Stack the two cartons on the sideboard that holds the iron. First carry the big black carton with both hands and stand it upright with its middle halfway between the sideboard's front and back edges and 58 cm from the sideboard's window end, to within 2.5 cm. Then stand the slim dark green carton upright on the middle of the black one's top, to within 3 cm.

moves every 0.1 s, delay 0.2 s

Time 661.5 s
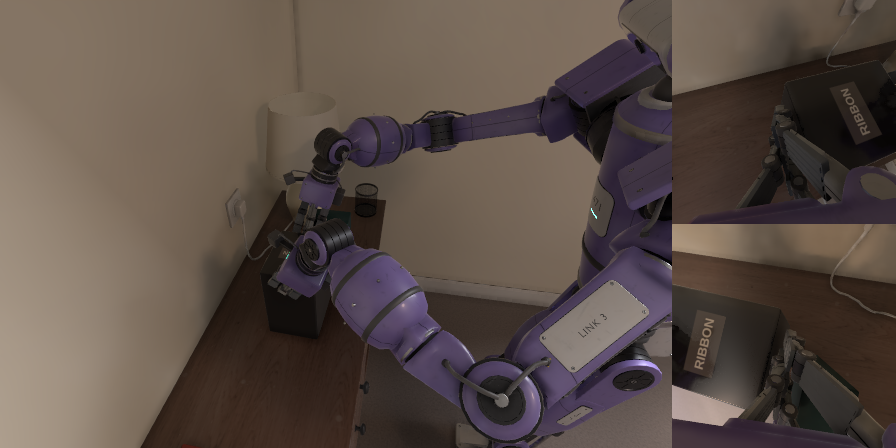C537 R479657447471595489518517597000e569610496 L470658398458584535534478592000e552623316

hold
R500500499
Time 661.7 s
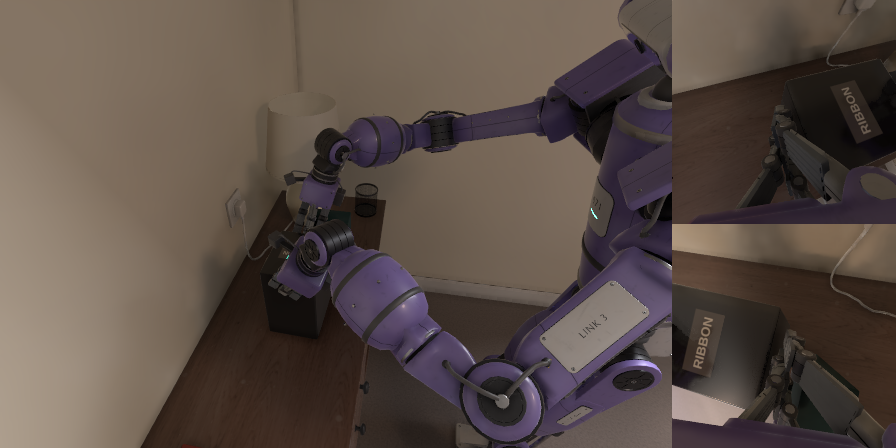C537 R479658447471595489518517597000e569610496 L470658398459584535534478592000e552623315

hold
R499500499 L500500503
R499500498 L501500508
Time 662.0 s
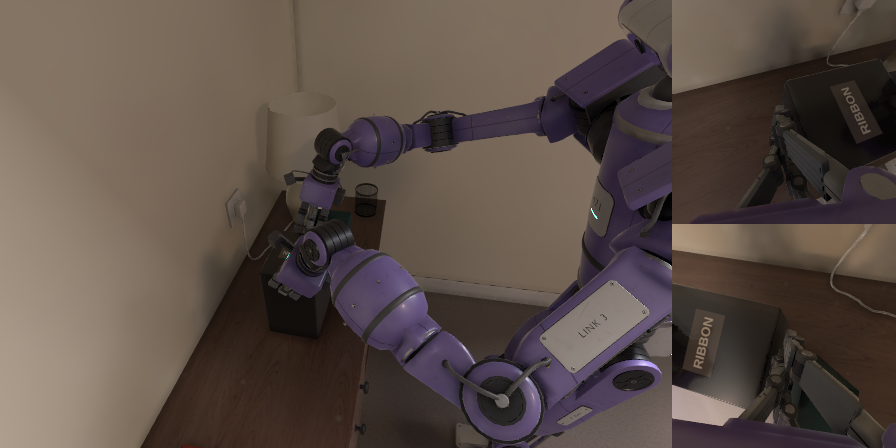C537 R479658447471595489518517597000e569610496 L470658398459584536534478591000e552623316

R499500496 L502500509
R498500495 L502500507
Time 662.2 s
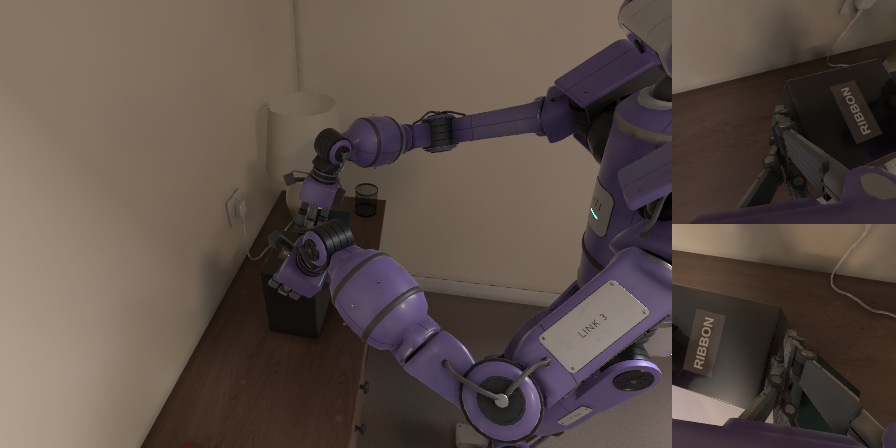C537 R479658447471595489518517597000e569610496 L470658398459584536534478591000e552623316

R498500495 L501499505
R499500495 L501500505
